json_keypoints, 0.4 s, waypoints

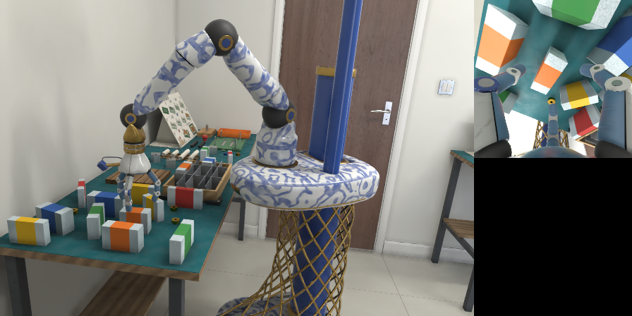R 533 -20 898, 1 1 -100, -50 -86 -1, 96, tips 0 -56 147, 49 28 147, -48 28 147. Base. Camera 732 1012 1342, -44 -85 -28, -89 45 5
{"arm": {"points": [531.8, -21.0, 1018.3, 561.8, 30.4, 899.1, 503.7, -69.7, 897.5], "thumb": [0.0, -56.1, 146.7], "index": [48.5, 27.9, 146.6], "middle": [-47.9, 27.9, 146.7]}, "base": [0.0, 0.0, 0.000]}

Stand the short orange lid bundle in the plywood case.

{"arm": {"points": [530.8, -18.2, 994.3, 553.0, 19.6, 874.9, 510.6, -53.5, 873.8], "thumb": [0.0, -38.0, 146.7], "index": [33.5, 19.0, 146.6], "middle": [-32.9, 19.0, 146.7]}, "base": [0.0, -0.1, 0.000]}
